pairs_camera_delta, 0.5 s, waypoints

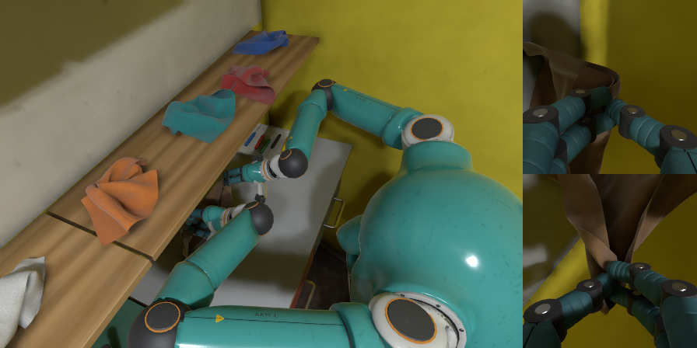R -91 17 917, -72 18 67, -69 -4 -73, 0, tips 0 -3 145, 12 6 147, -12 4 147. L -183 129 816, -74 14 66, -53 -73 -44, 0, tips 0 5 145, 12 -6 147, -12 -1 146. Base. Camera 1659, -7 -70 -71

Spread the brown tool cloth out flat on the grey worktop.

R: position x=+39 y=+37 z=+16 rotation rx=-5.3 ry=+8.6 rz=-7.9 thumb thumb_x=+0 thumb_y=+24 thumb_z=-15 index index_x=+0 index_y=-19 index_z=-10 middle middle_x=+0 middle_y=-21 middle_z=-11 | L: position x=+33 y=+35 z=+15 rotation rx=-5.5 ry=+8.9 rz=-8.1 thumb thumb_x=+0 thumb_y=-6 thumb_z=-3 index index_x=+0 index_y=+6 index_z=-2 middle middle_x=+0 middle_y=+2 middle_z=-1 | base forward=+0 left=+0 turn_left=+0.0
